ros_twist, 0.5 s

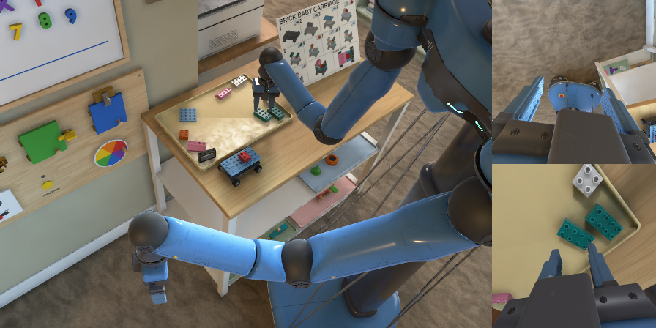R 246 -570 72, 0 1 -100, -100 9 0, 44. L 635 111 231, 0 0 -100, 0 -100 0, 94. Base. Camera 568 489 1155, -16 -59 -79, -98 15 8

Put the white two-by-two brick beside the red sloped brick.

right_twist: {linear: {x: -0.072, y: -0.157, z: -0.034}, angular: {x: 0.00, y: 0.00, z: -1.54}}
right_gripper: {position: 0.044}
left_twist: {linear: {x: 0.000, y: 0.000, z: 0.000}, angular: {x: 0.00, y: 0.00, z: 0.00}}
left_gripper: {position: 0.094}
cmd_vel: {linear: {x: 0.000, y: 0.000}, angular: {z: 0.000}}
